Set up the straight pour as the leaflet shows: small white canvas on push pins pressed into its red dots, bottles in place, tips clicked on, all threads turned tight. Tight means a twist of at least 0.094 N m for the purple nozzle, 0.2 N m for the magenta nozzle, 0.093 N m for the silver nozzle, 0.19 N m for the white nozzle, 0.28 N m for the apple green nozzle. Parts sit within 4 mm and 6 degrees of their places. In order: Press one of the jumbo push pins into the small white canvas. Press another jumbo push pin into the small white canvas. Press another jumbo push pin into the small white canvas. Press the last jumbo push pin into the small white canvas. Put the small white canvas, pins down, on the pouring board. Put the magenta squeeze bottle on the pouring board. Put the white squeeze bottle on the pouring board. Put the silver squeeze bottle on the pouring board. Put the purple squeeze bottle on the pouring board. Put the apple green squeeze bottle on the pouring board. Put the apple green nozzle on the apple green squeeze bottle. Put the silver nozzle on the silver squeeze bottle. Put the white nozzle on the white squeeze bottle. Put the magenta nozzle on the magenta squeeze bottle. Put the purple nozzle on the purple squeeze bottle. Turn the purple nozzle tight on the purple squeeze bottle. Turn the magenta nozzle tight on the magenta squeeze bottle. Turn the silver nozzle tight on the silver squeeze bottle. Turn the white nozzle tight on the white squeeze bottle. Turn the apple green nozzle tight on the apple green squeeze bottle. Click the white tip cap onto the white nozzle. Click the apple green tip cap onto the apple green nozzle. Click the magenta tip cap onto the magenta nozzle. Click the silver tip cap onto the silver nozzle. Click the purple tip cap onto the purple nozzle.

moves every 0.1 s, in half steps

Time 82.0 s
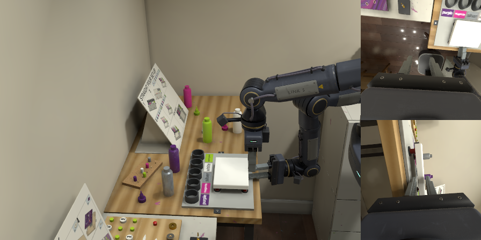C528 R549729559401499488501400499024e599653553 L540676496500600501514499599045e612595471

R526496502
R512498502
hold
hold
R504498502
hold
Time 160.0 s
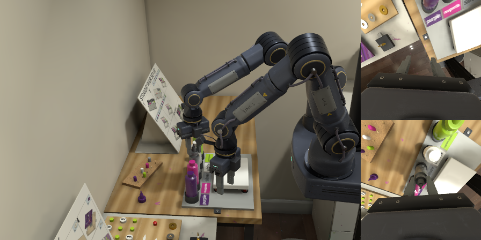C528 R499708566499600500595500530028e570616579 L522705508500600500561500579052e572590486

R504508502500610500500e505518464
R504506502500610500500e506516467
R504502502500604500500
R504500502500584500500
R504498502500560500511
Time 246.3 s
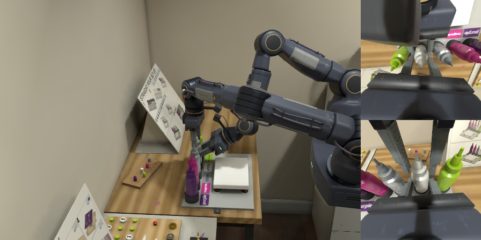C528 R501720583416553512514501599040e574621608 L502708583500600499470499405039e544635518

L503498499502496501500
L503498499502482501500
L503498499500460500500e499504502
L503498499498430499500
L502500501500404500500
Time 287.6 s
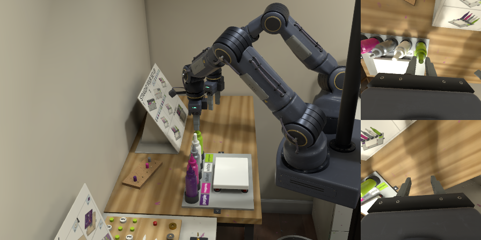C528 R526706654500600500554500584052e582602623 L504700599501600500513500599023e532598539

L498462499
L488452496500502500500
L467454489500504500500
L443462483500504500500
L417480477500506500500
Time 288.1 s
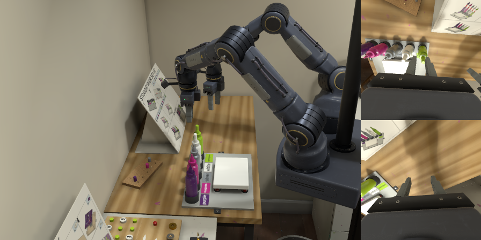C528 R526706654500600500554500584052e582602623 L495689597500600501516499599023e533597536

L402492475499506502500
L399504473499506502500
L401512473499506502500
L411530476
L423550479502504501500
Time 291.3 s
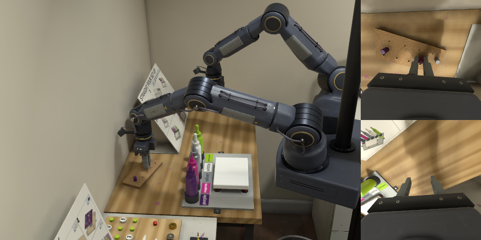C528 R526706654500600500554500584052e582602622 L452734585500600500525500597011e507638543

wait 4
L503490499
L504480497
L513464493
L525452484
L542440468
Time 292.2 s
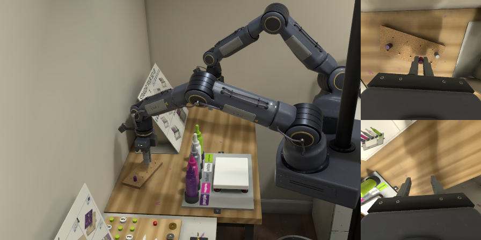C528 R526706654500600500554500584052e582602622 L453729584500600500525500597011e509631541

L558438454
L570434444
L578434439
L579436440e551422439
L579436440
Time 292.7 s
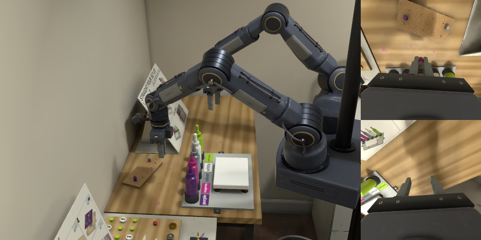C528 R526706654501600500554500584052e582602622 L471712570499600500525500597011e520609527

L580434438
L580434438
L577438441
L573442444
L561458453
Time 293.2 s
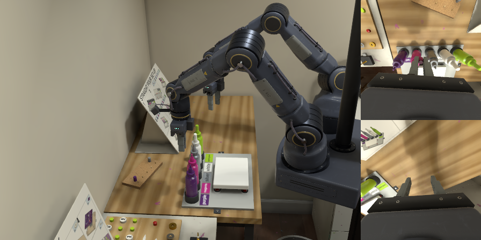C528 R526706654501600500554500584052e582602623 L491696555499600500525500597011e540592513

L546476465
L526494480
L514504491
hold
hold
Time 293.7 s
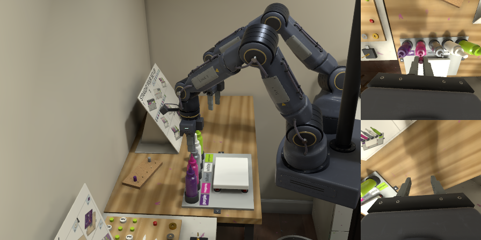C528 R526706654500600500554500584052e582602623 L497694550500600500525500597011e546589510

hold
L503504499
L503512499
L503522499
L503526499
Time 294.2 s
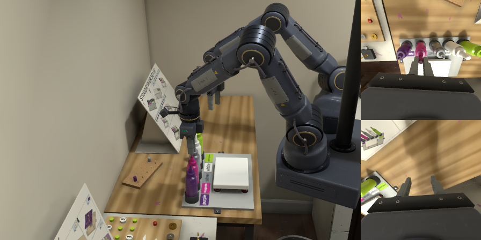C528 R526706654500600500554500584052e582602623 L497697550500600500525500597011e544590510

L504526500
L504522500
L504516500
L503514499
L503510499
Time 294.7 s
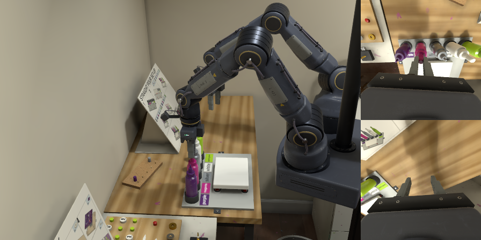C528 R526706654500600500554500584052e582602623 L497700550500600500525500597011e542591511

L503506499
L503498499
L503488499
L503484499
L502482501
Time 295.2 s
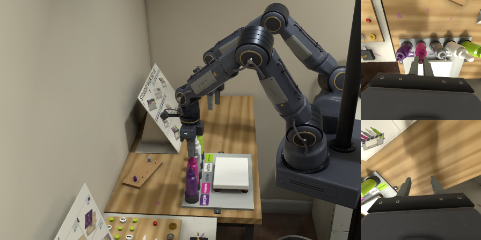C528 R526706654500600500554500584052e582602623 L497699550500600500525500597011e543590511

hold
L502494501
hold
hold
L504502500
L504508500
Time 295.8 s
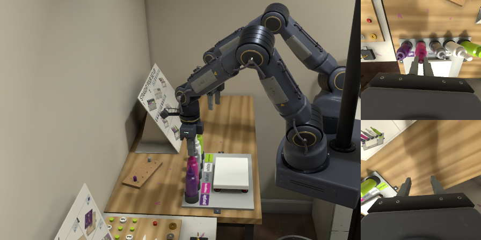C528 R526706654500600500554500584052e582602623 L497698550500600500525500597011e543590510

L503510499
L502508501500500500511
L502504501
hold
hold
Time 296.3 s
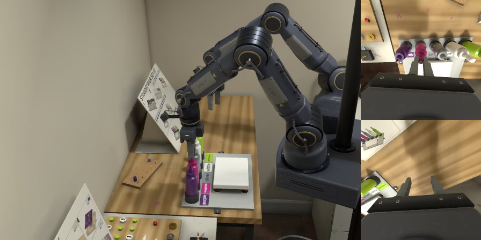C528 R526706654500600500554500584052e582602623 L497700550500600500525500597011e542591511

hold
hold
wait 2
L502492501
L499482502500502500500
L487466507500510500500
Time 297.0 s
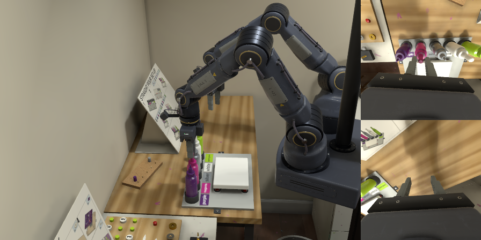C528 R526706654500600500554500584052e582602623 L497699550500600500526500597022e543590511

L471458512500520500500
L449456520500534500500
L431462527500546500500
L420474532500552500500
L417488537500554500500e438546519
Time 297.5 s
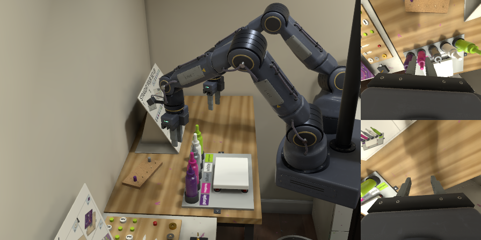C528 R526706654500600500554500584052e582602623 L482689555501600500554500584022e537594513

L419496545501556503500
L427498552501554503500
L438504562499554502500
L447516569500554500500
L458536575500554500500
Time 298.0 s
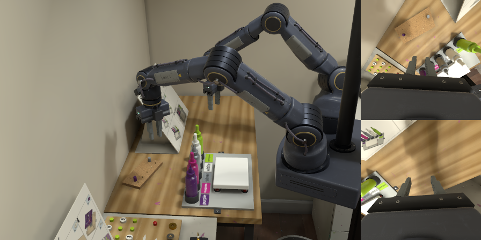C528 R526706654500600500554500584052e582602622 L464691570501600500588500548022e521608522

L469554572501550503500
L478572567501548503500
L483582566502546501500
L482590568502546501500
L483586561501542503500
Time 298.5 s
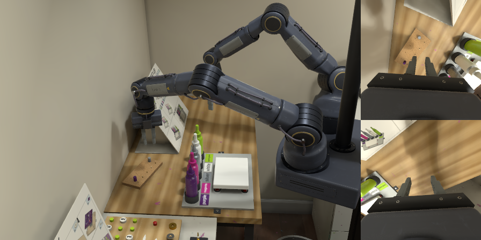C528 R526706654500600500554500584052e582602622 L456709587501600500600499507022e511626536

L490578553501536503500
L493566539501526503500
L495544522502514501500
L500526509500506500500
hold
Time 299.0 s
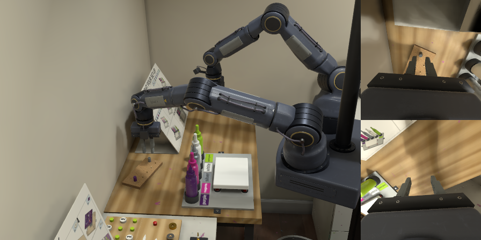C528 R526706654500600500554500584052e582602622 L454724596501600500599499486022e507639545

hold
L503498499
hold
L503500499
L501508498
L501520498499500502500
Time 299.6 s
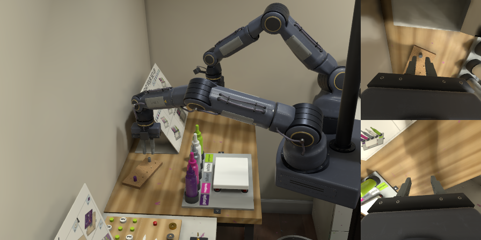C528 R526706654500600500554500584052e582602622 L454725596500600500599500486022e507639545

L500532500
L502536501
L503528499
L503518499
L503506499
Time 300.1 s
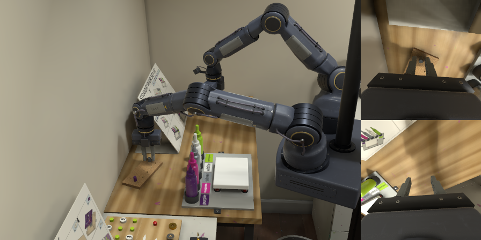C528 R526706654500600500554500584052e582602622 L454733596500600500599500486022e506643546

hold
L503498499
L503498499500500500477
hold
L502500501
hold
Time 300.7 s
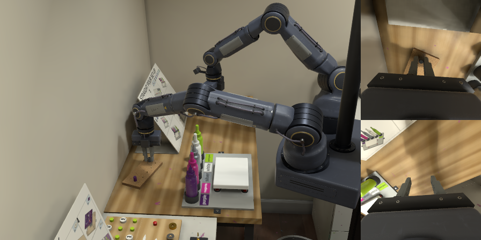C528 R526706654500600500554500584052e582602622 L454734596500600500599500486012e506644546

hold
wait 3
L503490499
L505480498
L513464493e502476483
L526452485e504458471
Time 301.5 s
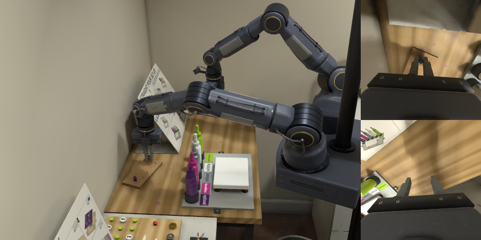C528 R526706654500600500554500584052e582602622 L454731596500600500599500486011e507641545

L543442471
L559436461
L573432453
L578434451
L580436447
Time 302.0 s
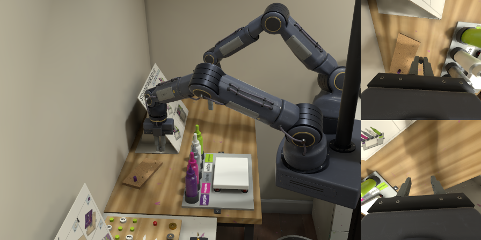C528 R526706654500600500554500584052e582602622 L469715586499600500599501486011e513620531

L582434448
L582434448
L582434448
L579438449
L575442452
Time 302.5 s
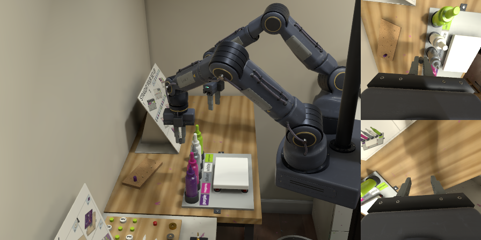C528 R526706654500600500554500584052e582602622 L489699573499600500599501486011e529600517

L564458461e551462459
L549476472
L527496483
L513504493
L505506498
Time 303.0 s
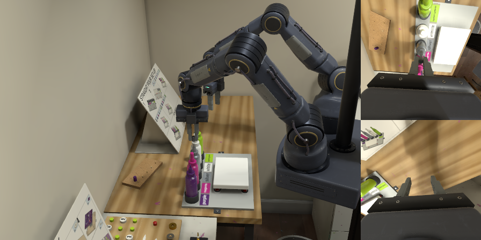C528 R526706654500600500554500584052e582602623 L499694566500600500599500486011e537594511

hold
hold
hold
L502504501
L502512501
L502520501
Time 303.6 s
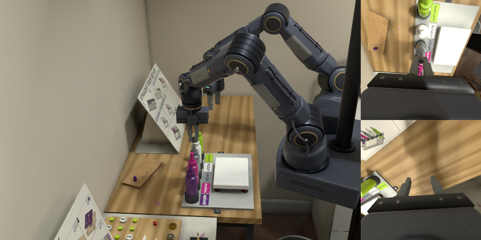C528 R526706654500600500554500584052e582602622 L500696566500600500599500486011e536595511

L503524499
L503524499
L503520499
L503516499
L503514499
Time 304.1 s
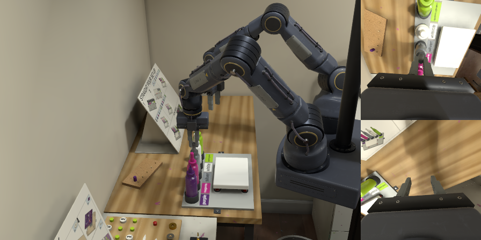C528 R526705654500600500554500584052e582602622 L500700566500600500599500486011e534597512

L503510499
L503504499
L503496499
L503486499
L503482499
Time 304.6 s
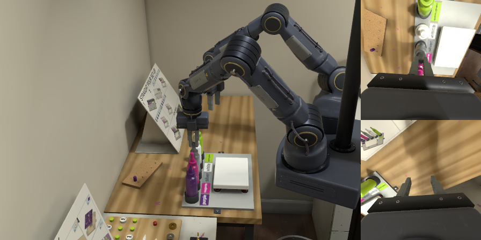C528 R525706654500600500554500584052e582602623 L499700566500600500599500486011e534596512

L503482499
hold
L502494501
hold
hold
hold
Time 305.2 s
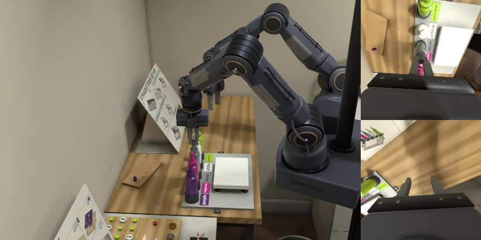C528 R526706654500600500554500584052e582602622 L499698566500600500599500486011e535596511

L502502501
L502506501
L503508499
L503508499500500500512
L503506499
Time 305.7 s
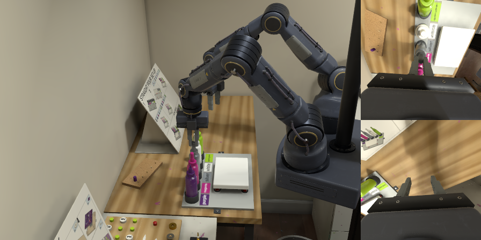C528 R526706654500600500554500584052e582602622 L499700566500600500599500486011e534596512

hold
hold
hold
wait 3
L503490499
L502480501
